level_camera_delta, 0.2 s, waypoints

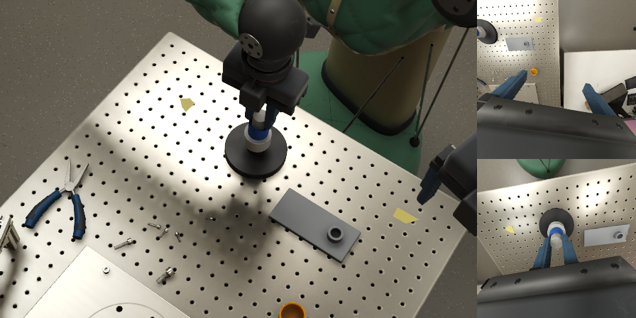R 76 941 604, 1 100 1, 87 0 -50, 21. L 282 735 330, 0 100 0, 64 0 -77, 110. Camera 1929, 4 87 49, 100 -5 0

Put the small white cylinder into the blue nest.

R500505500499499500479 L500500500500500500500
